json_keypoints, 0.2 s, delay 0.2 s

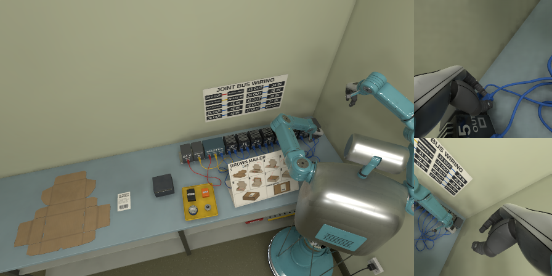R 373 108 608, 6 -15 -99, 92 39 0, 14, tips 15 26 124, 15 67 126, 7 43 74. L 580 161 63, 18 13 -98, -57 82 0, 3, tips 15 -34 124, 16 -59 125, 7 -44 63. Base. Camera -715 355 1492, 57 27 -78, 38 -93 -5
{"right": {"points": [366.3, 125.8, 727.0, 357.6, 101.6, 608.5, 389.2, 114.8, 608.4], "thumb": [15.0, 26.1, 124.0], "index": [14.8, 67.3, 125.6], "middle": [6.5, 43.3, 74.4]}, "left": {"points": [559.1, 145.8, 180.1, 573.7, 170.4, 63.0, 586.7, 151.6, 62.9], "thumb": [15.1, -33.6, 124.0], "index": [15.7, -58.6, 125.4], "middle": [6.5, -44.3, 63.4]}, "base": [0.0, 0.0, 0.000]}

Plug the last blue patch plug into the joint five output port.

{"right": {"points": [366.1, 125.9, 727.0, 357.2, 101.7, 608.6, 389.1, 115.1, 608.5], "thumb": [15.0, 26.0, 123.7], "index": [14.7, 67.0, 125.5], "middle": [6.1, 43.5, 73.7]}, "left": {"points": [562.2, 145.8, 178.5, 578.3, 169.2, 61.5, 589.6, 152.7, 61.4], "thumb": [17.2, -51.4, 117.7], "index": [19.0, -41.3, 118.8], "middle": [6.4, -44.3, 63.2]}, "base": [0.2, 0.2, 0.000]}
